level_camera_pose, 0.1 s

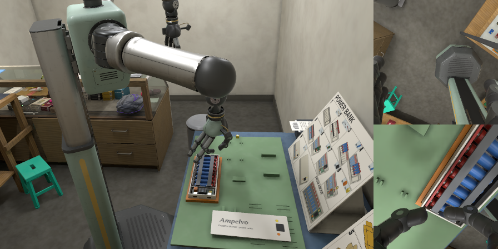R 67 656 919, -1 100 0, -88 -1 -47, 19, tips 0 -19 129, 23 102 130, 0 17 130, -23 102 129. L -90 433 1478, 0 100 0, 34 0 -94, 126, tips 0 76 145, 23 -74 147, 0 -74 147, -23 -74 147. Base. Camera 735, -3 50 87, 100 7 0
R517664480499600500412499453019t500500500i500500500m500500500r500500500 L477608619500600500534500406126t500500500i500500500m500500500r500500500 B500500500

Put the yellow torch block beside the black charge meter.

R524664492499600500424499435019 L478608619500600500534500406126
